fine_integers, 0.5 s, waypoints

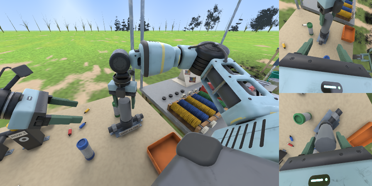R 503 -219 157, 2 0 -100, -73 -68 -1, 68. L 508 -35 232, -4 -79 -62, -100 5 0, 80. Base. Camera 199 -57 455, 64 -53 -56, -64 -77 0
50253,-21922,15726,-28759,12493,-229,6835,50803,-3524,23193,16264,-17167,7928,8000,0,0,0

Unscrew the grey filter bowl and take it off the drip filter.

50211,-21802,15696,-16745,26466,-76,6835,50798,-3564,23250,16264,-17164,7930,8000,-85,98,-3
